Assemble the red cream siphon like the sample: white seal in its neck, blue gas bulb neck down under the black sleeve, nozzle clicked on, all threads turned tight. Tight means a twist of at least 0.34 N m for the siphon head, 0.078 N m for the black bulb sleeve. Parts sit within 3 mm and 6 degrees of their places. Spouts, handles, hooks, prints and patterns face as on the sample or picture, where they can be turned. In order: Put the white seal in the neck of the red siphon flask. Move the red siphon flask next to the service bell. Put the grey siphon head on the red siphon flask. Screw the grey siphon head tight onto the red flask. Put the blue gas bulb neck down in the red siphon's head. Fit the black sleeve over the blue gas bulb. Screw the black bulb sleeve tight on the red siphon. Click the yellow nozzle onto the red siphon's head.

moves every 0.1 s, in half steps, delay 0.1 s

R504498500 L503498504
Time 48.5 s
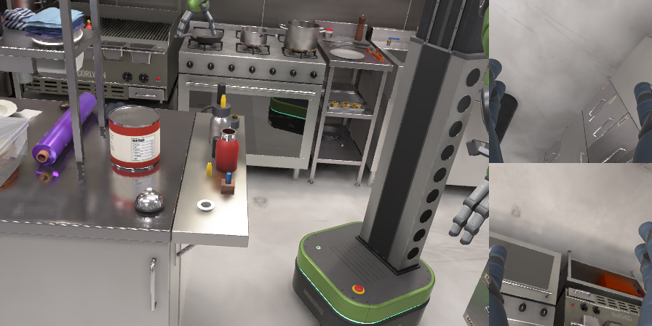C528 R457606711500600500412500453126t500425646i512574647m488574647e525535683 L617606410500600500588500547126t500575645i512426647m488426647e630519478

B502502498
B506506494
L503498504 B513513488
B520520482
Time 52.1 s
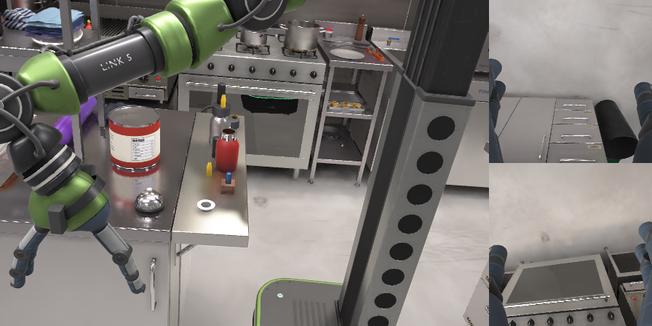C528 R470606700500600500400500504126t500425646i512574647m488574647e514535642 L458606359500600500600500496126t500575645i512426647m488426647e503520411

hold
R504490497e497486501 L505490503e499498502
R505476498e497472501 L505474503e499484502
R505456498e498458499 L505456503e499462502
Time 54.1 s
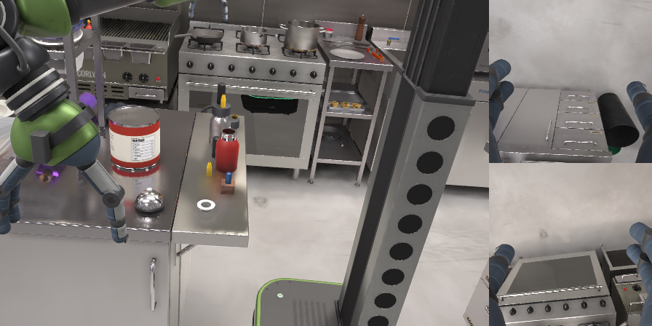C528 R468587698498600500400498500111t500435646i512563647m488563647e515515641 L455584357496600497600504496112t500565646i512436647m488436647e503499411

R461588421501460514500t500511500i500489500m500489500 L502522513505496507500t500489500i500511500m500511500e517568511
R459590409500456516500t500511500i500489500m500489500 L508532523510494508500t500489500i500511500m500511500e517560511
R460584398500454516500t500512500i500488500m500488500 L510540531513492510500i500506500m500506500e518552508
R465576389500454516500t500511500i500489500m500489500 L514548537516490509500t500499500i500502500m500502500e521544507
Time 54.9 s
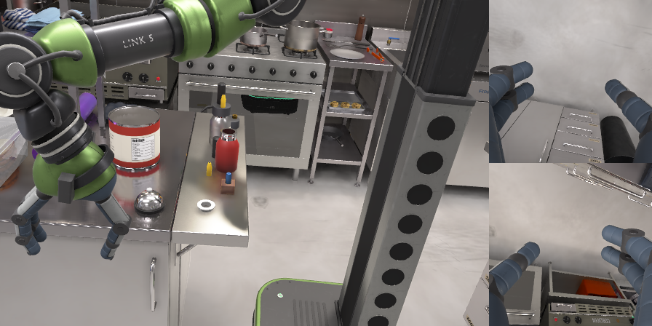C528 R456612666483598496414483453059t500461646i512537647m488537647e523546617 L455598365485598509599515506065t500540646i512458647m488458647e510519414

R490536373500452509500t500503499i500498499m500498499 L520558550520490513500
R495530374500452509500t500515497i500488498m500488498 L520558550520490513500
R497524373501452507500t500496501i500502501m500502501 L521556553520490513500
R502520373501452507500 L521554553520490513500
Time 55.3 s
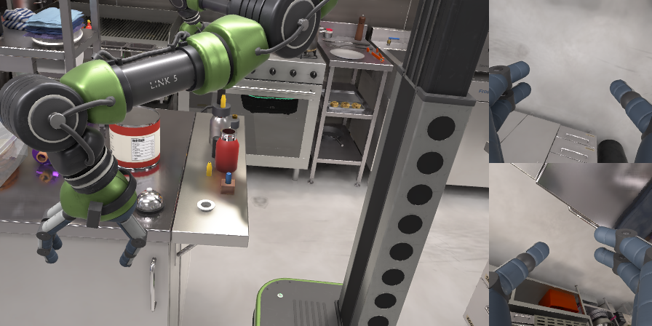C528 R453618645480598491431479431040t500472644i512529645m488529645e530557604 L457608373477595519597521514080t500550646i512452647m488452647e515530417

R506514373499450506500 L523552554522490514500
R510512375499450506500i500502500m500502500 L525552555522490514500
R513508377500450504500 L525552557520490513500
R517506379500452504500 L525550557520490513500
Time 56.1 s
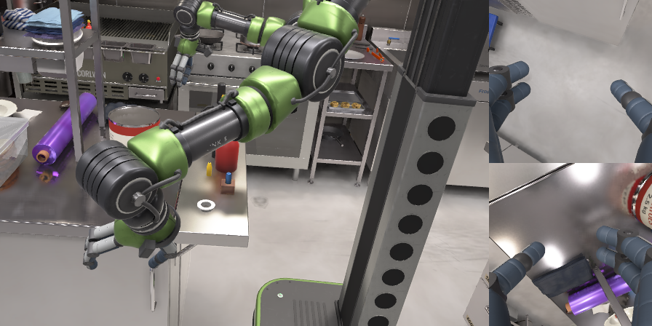C528 R456622603483597481480478405051t500465645i512534646m488534646e547568586 L464625391460584536590530532081t500550646i512452647m488452647e529548424

R527500394502450501500 L531540563520490513500
R526498395501452503500 L531538563520488513500
R528500396502452501500 L533536564520488513500
R528500399502452501500 L532534566520488513500
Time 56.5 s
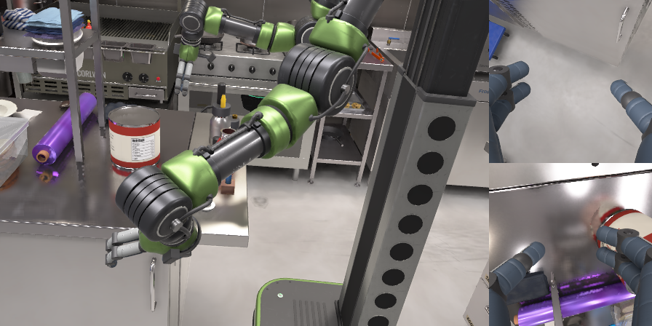C528 R460622585488597478508479403051t500465645i512534646m488534646e554570581 L469632402451576542585532541081t500550646i512452647m488452647e536556430

R529502402503450502500 L534530567520488513500
R530502405503450502500 L534528567520488513500
R531504407503452502500 L536526568521486512500
R530504409503452502500 L536524568521486512500
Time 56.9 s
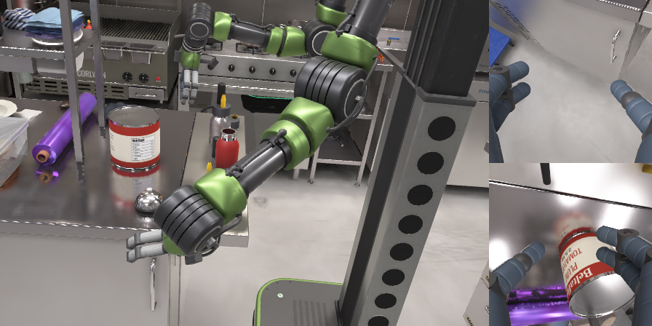C528 R465622568494597478535482408051t500465645i512534646m488534646e560571578 L474637412443567547580533551081t500550646i512452647m488452647e545562437

R529506411503452502500 L537520569522486510500
R526506412503450502500 L537518569521486512500
R528508413503452502500 L537514569522486510500
R528510413503452502500 L536514570522486510500
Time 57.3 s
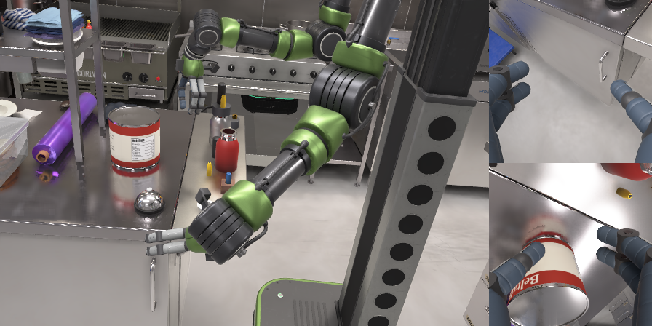C528 R469623553499598480560485421051t500465645i512534646m488534646e563572576 L480641424435558549573530561081t500550646i512452647m488452647e553567445

R528514413505452503500 L536510570522488510500
R527516414505450503500 L537508569522488510500
R527518414505450503500 L537504569522486510500
R526518416505452503500 L537502569522486510500
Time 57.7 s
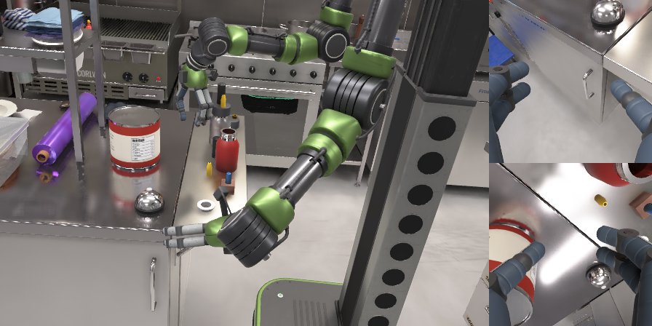C528 R474626539503599484579488440051t500465645i512534646m488534646e564572575 L485643435428548551567526570081t500550646i512452647m488452647e560571453

R527520414507452504500 L537500569523486508500
R527522414507452504500 L537498569521488507500
R525524413507452504500 L537494569521488507500
R525526413504452505500 L540492568523488508500
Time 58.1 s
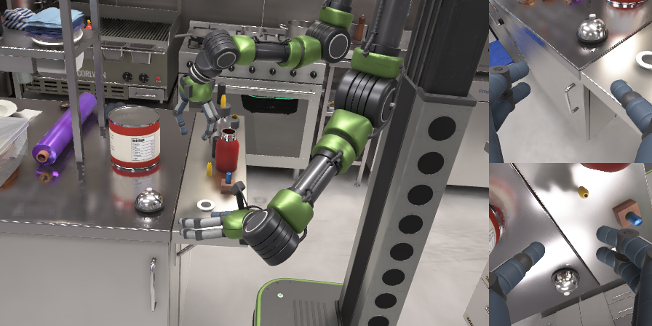C528 R478629524505599489593492464051t500465645i512534646m488534646e564572572 L491643446422538550560519578081t500550646i512452647m488452647e567573462

R526530412504452505500 L538490567523488508500
R529532411504452505500 L539488565523488508500
R529532411506452506500 L536486563521488507500
R529532415506454506500 L532486557519490506500
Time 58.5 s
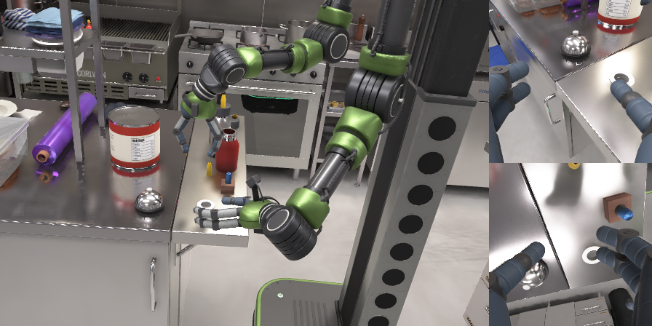C528 R482635509505600494599495491051t500465645i512534646m488534646e562571568 L497641457418528549554511584081t500550646i512452647m488452647e574573471

R521524441503466504500 L523490538513494505500
R513512468501482503500 L512492520
hold
L503498504
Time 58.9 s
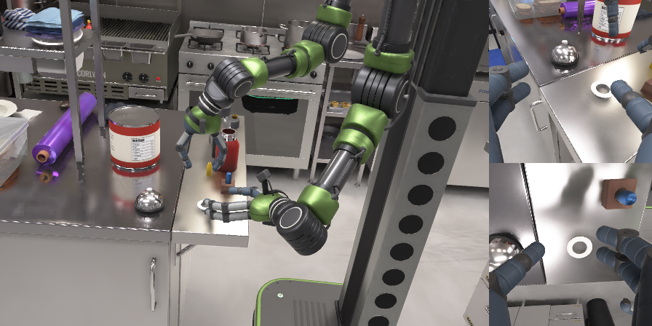C528 R485638500503600497600497509051t500465645i512534646m488534646e561570564 L500639462415523548550506586081t500550646i512452647m488452647e578573477

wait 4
R503498504 L503498502
hold
hold
R503498502
hold
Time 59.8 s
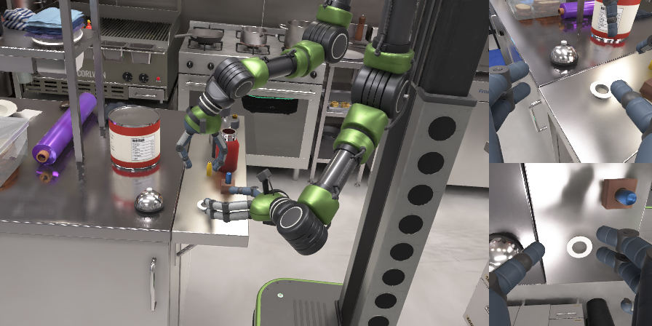C528 R485638500503600497600497509051t500465645i512534646m488534646e561570564 L501639463415523548550506586081t500550646i512452647m488452647e579573477

hold
R513510473501484503500 L510494515506498501500
R520522447503472504500 L516492525510496503500
R527530430504464505500 L519490531512494502500
R526528437504466505500 L517490528510496503500
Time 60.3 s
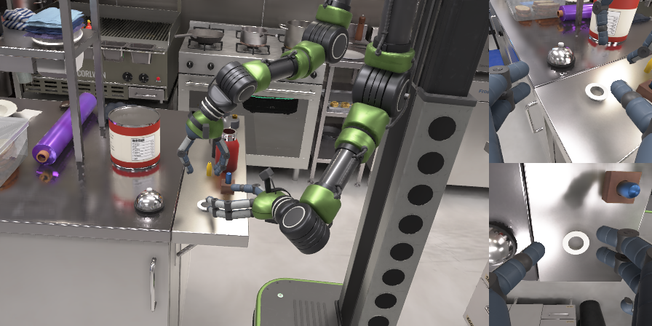C528 R487641495502600498598498518051t500465645i512534646m488534646e561570563 L502639465414521547549504587081t500550646i512452647m488452647e579573478

R523522451503472504500 L513490521508496502500
R518516464501480503500 L511492517
R512508479 L508494511503498502500
hold
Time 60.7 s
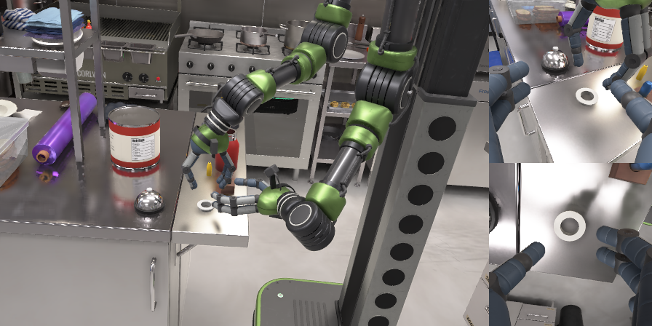C528 R490644486500600501594499533051t500465645i512534646m488534646e559569558 L504637468413518546547501588081t500550646i512452647m488452647e582572482

hold
hold
hold
R501514503
R498530503499500497500
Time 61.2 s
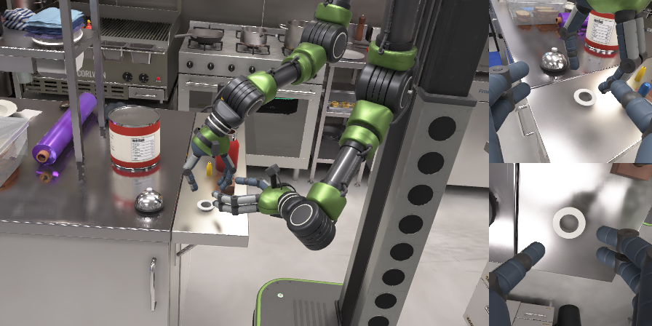C528 R490645486500600500594500534051t500465645i512534646m488534646e559568557 L504637469413517546547500588081t500550646i512452647m488452647e582572482

R497548505
R494556506500500496500
R496554507
R498546503
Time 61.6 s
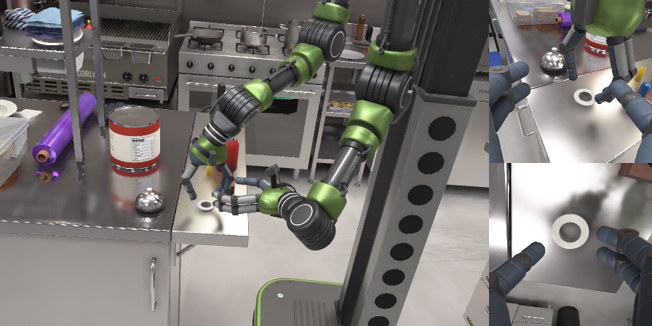C528 R490653486502600501594498534051t500465645i512534646m488534646e557567555 L504637469413517546547500588081t500550646i512452647m488452647e582572482

R501534503
R502526501t500504500i500496500m500496500
R503518502t500505500i500495500m500495500
Rt500505500
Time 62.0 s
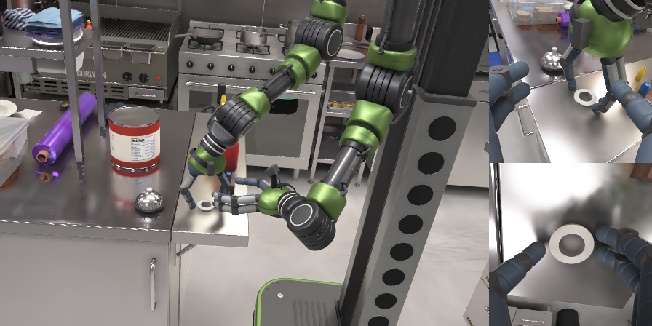C528 R489659486503600501594497534048t500467645i512532646m488532646e555566553 L504637469413517546547500588081t500550646i512452647m488452647e582572482

Rt500501500i500499500m500499500
R503504504t500504500i500498500m500498500
Rt500504499i500497499m500497499
hold
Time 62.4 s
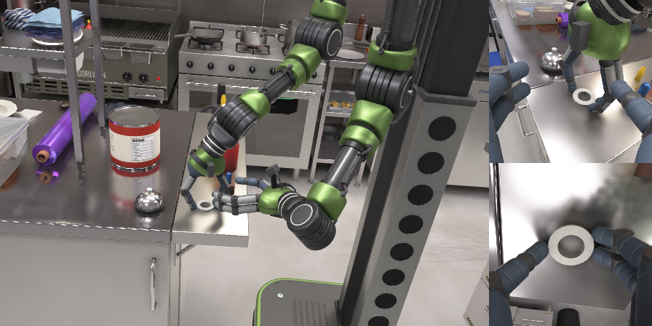C528 R489659486502600500594498534042t500470645i512529647m488529646e554566552 L504637469413517546547500588081t500550646i512452647m488452647e582572482

Rt500504500
Rt500503500i500498500
R504492505m500499500
R506476506m500498500
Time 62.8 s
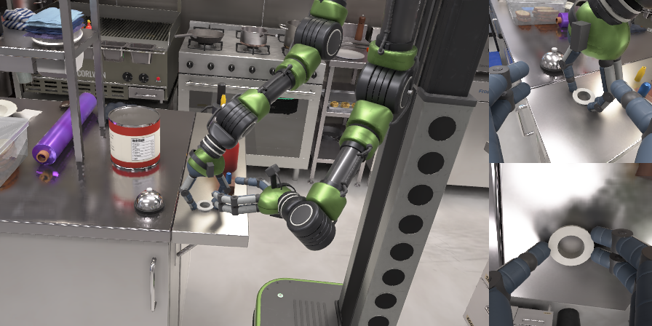C528 R489659486502600500594498534039t500471645i512528646m488527646e554566552 L504637469413517546547500588081t500550646i512452647m488452647e582572482

R506452517503504499500t500503500i500497500
R509430542503510502500
R516420570506516501500
R519418593506522501500t500504499m500497500
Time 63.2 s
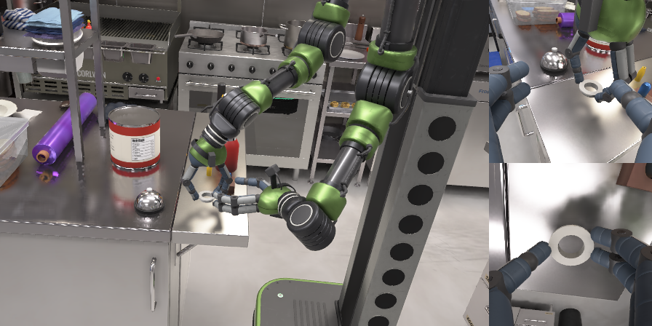C528 R490652490502600502595498531038t500472645i512528647m488527646e557568556 L504637469413517546547500588081t500550646i512452647m488452647e582572482

R521420606508524502500
R522424613508526502500
R520428616511528501500
R522430617511528501500
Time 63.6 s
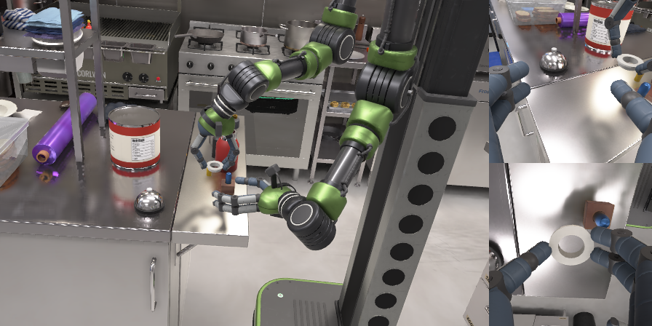C528 R493639507501600505598498518038t500472645i512528647m488527646e567572569 L504637469413517546547500588081t500550646i512452647m488452647e582572482

R522434617512528500500
R522440617510526499500
R520454612509522500500
R519472602507518499500
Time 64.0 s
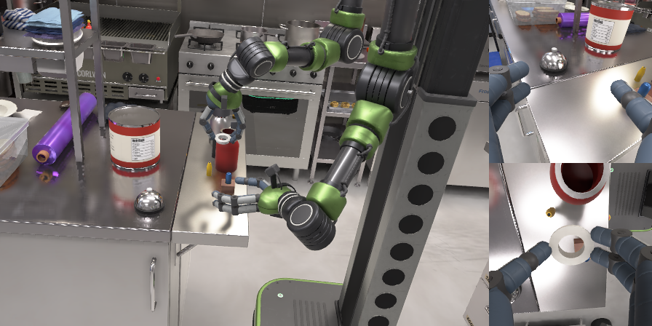C528 R496628526503599510600497502038t500472645i512528647m488527646e575573578 L504637469413517546547500588081t500550646i512452647m488452647e582572482

R517492580506514501500
R512504557504510500500
R508510534
hold
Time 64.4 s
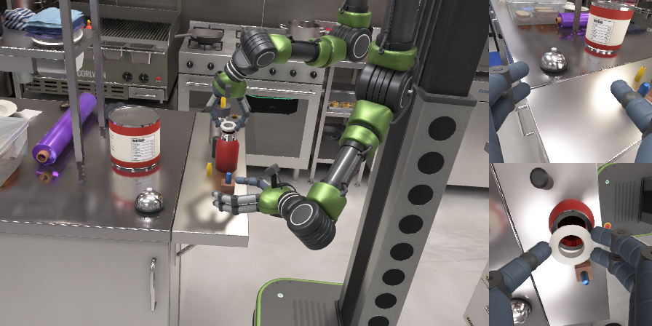C528 R499626539503599512600498494038t500472645i512528647m488527646e582573584 L504637469413517546547500588081t500550646i512452647m488452647e582572482

hold
hold
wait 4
R501500498
hold
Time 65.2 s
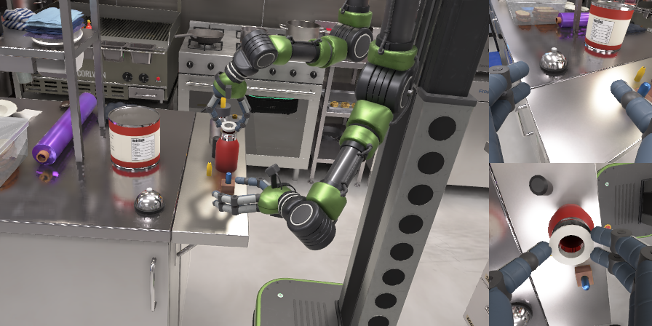C528 R499627540503599513600498494038t500472645i512528647m488527646e583573585 L504637469413517546547500588081t500550646i512452647m488452647e582572482

hold
R502498501
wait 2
R503502504
R504506505503500499500
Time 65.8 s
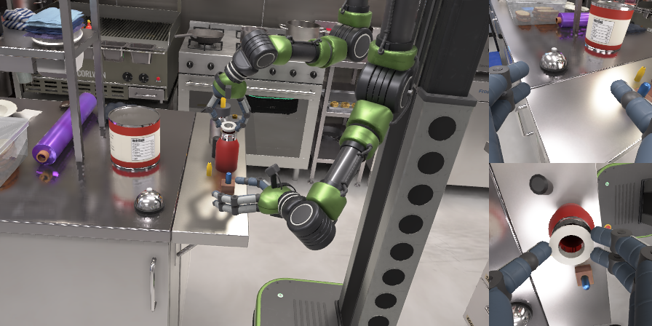C528 R499627540503599513600498494038t500472645i512528647m488527646e583573585 L504637469413517546547500588081t500550646i512452647m488452647e582572482

R504510505
R503510502
R501508498
R500506496497500501500
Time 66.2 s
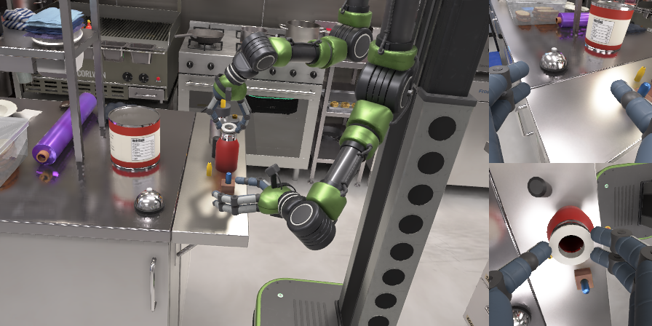C528 R499629541504599514600497494038t500472645i512528647m488527646e583573585 L504637469413517546547500588081t500550646i512452647m488452647e582572482

R501506498488500500500
R503506502483500502500
R503504504483500502500t500503500i500496499
hold
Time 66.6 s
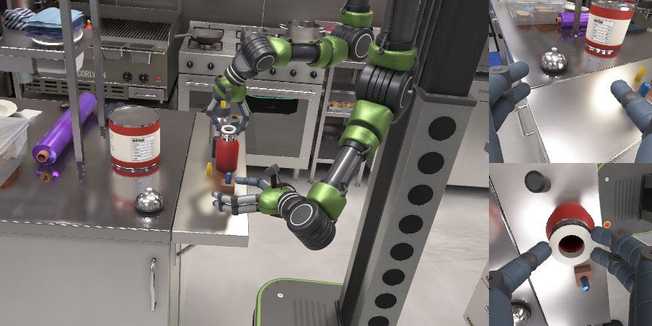C528 R499630540503600508600497494038t500472645i512528647m488527646e584573585 L504637469413517546547500588081t500550646i512452647m488452647e582572482

hold
hold
hold
R503502502494500503500
R503506504486500504500t500503499i500497499
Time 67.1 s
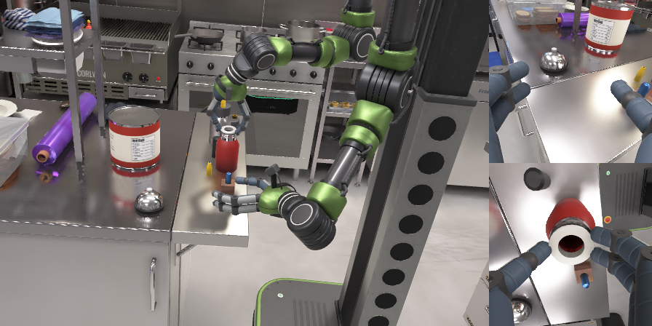C528 R499630540503600505600498494038t500472646i512528646m488527646e586573586 L504637469413517546547500588081t500550646i512452647m488452647e582572482

R504506505486502504500t500501500i500499500m500499500
R503502504t500499500i500501500m500501500
Rt500497500i500502500m500502500
R502502501500500500500t500496500i500504500m500504500
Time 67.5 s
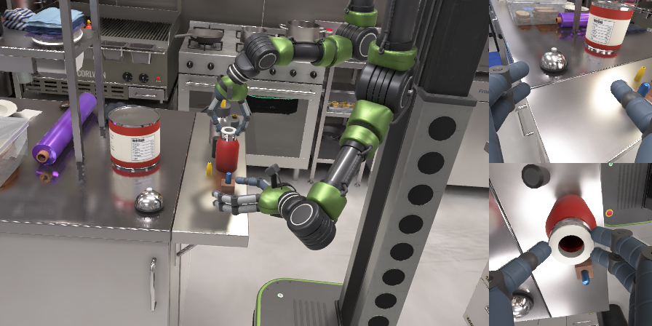C528 R499631541501600499600499493039t500472646i512528646m488527647e588572588 L504637469413517546547500588081t500550646i512452647m488452647e582572482

R502506501t500496500i500505500m500505500
R502510501502498501500t500495500m500505500
R502512501i500503500m500504500
R502514501502500501500t500505500i500496500m500495500
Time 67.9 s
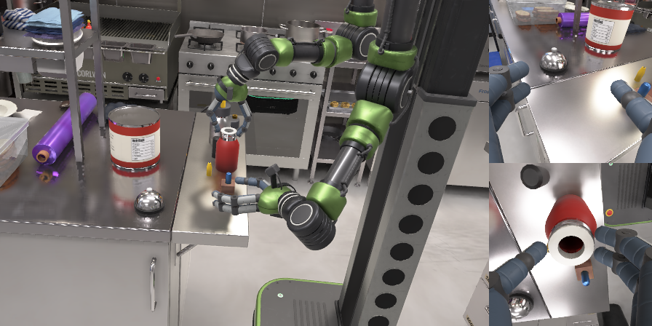C528 R499632541501600499600499493048t500467646i512533646m488532647e589572588 L504637469413517546547500588081t500550646i512452647m488452647e582572482

Rt500505500m500495500
R502506501t500505500i500495500m500495500
Rt500501500i500499500m500499500
Rt500507498i500496499m500495499
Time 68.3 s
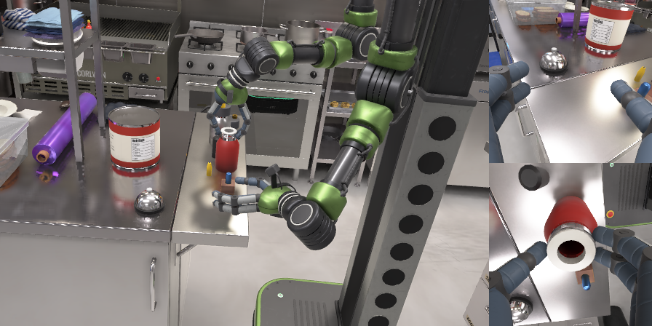C528 R499634541501600500600499493042t500470646i512529646m488529647e588572588 L504637469413517546547500588081t500550646i512452647m488452647e582572482

Rt500513496i500491498m500490498
R502500501t500518495i500488497m500486497
Rt500516495
Rt500517495i500487497m500485496
R502490501
R502472501
R499446490
